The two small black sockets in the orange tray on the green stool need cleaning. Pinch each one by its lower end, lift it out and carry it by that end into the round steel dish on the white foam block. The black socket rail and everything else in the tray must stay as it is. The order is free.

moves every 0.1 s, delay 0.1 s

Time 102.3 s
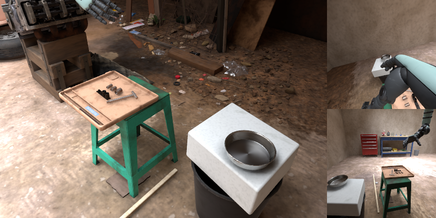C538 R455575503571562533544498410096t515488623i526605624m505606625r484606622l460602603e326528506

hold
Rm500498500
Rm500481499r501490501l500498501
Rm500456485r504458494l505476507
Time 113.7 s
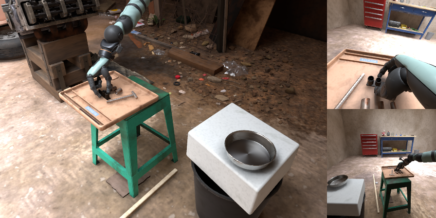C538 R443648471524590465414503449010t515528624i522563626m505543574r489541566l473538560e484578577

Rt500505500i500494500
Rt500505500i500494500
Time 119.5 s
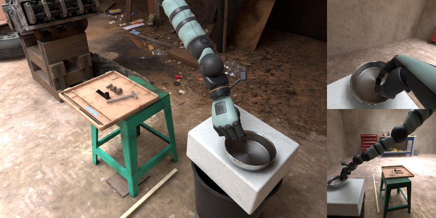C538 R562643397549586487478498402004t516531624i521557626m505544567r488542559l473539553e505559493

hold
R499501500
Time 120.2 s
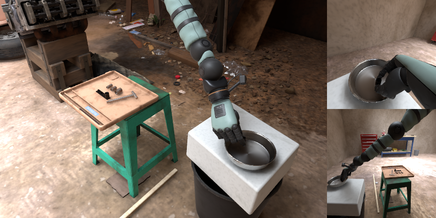C538 R562645398549586487478498403004t516531624i521558626m505544567r488542559l473539553e507555490

R500498500t500499500
R500493500t500499500i500501500
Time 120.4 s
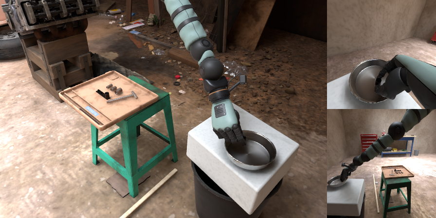C538 R562645397549586487478498403006t515530625i521558626m505544567r488542559l473539553e507555490

R499485500t500498500i500501500
R498477501t500495500i500505500m500500501r500500501l500500501
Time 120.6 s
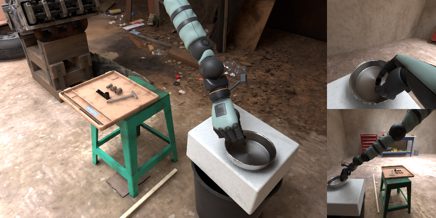C538 R562643397549586487478498403007t515529625i521559626m505544567r488542559l473539553e506558492

R495472503500501500500t500494500i501509500m500500504r500499503l500499503
R488473508501502500500t500497500m500500505r500499505l500499504
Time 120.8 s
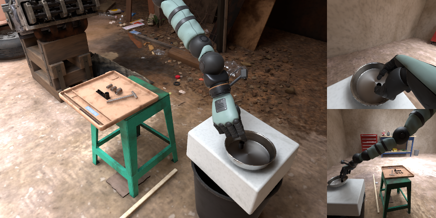C538 R562638398549586487478498403010t515527625i522560626m505544567r488542559l473539554e503562497

R474482517501505500500m500500505r500499505l500499504
R462492524500507500500t500501500i500501500r500499503
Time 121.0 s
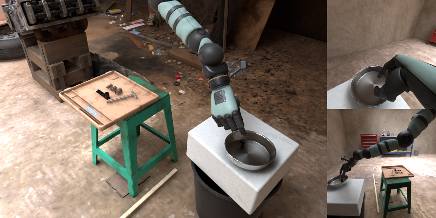C538 R559632399549586487476499403016t515524625i522567626m505544570r489541562l473538556e499567502

R456499529501508501500m500500502r500499502l500500502
R455502529501508501500l500500501
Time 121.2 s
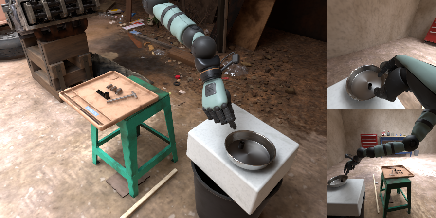C538 R551630404548587485471499404016t515524625i522568626m505544573r489540565l473538558e494573511

R456502527501508500500m500500501
R455503527501509500500
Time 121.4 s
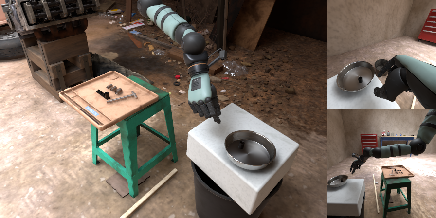C538 R541630411546587483465500406016t515525625i522568626m505544573r489540566l473538559e488578519

R455503528501509501500
R455503528501508501500
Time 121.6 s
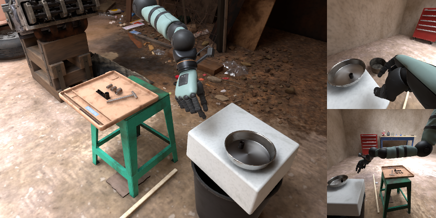C538 R531631417545587481459501409016t515525625i522568626m505543574r489540566l473538559e483581527

R456502528501508500500
R455503528501508500500
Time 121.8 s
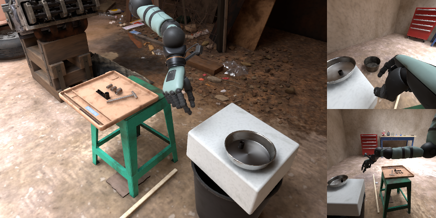C538 R521631423543588478453501412016t515525625i522568626m505544574r489540566l473538559e478582535

R455503528501509501500
R456503528501509501500
